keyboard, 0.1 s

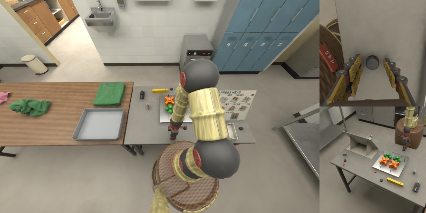R 111 914 304, 0 100 0, -1 0 100, 50. Base. Camera 1739, 0 84 55, 100 0 0

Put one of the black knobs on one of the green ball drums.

> x29
